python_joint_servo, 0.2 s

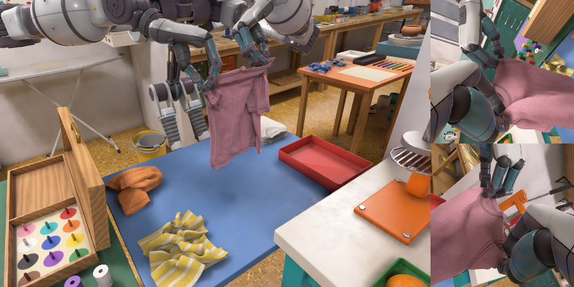R joints 116 71 -87 108 86 -38 -16, 775 -310 384, 47 0 -88, 58 76 31, 0, tips 18 54 151, 25 71 155, 6 63 152. L joints 96 19 -56 100 56 -71 -21, 778 -136 404, 57 1 -82, -15 98 -9, 0, tips 21 -50 151, 25 -71 154, 6 -67 153. Torso joints 484. Base. Camera 1302 -621 585, -73 46 -51, 55 83 -5
right.servo_j([2.033, 1.236, -1.522, 1.888, 1.504, -0.657, -0.280])
right.gripper.move(0.000)
right.move_thumb(0.018, 0.054, 0.151)
right.move_index(0.025, 0.071, 0.155)
right.move_middle(0.006, 0.063, 0.152)
left.servo_j([1.667, 0.334, -0.978, 1.751, 0.976, -1.239, -0.368])
left.gripper.move(0.000)
left.move_thumb(0.021, -0.050, 0.151)
left.move_index(0.025, -0.071, 0.154)
left.move_middle(0.006, -0.067, 0.153)
torso.move(0.484)
base.move(0.000, 0.000, 0.000)

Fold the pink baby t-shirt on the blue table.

right.servo_j([2.043, 1.177, -1.540, 1.817, 1.505, -0.653, -0.269])
right.move_thumb(0.025, 0.083, 0.137)
right.move_index(0.029, 0.045, 0.144)
right.move_middle(0.007, 0.056, 0.148)
left.servo_j([1.674, 0.326, -0.973, 1.672, 0.999, -1.207, -0.431])
left.move_thumb(0.026, -0.080, 0.138)
left.move_index(0.029, -0.048, 0.145)
left.move_middle(0.006, -0.059, 0.149)
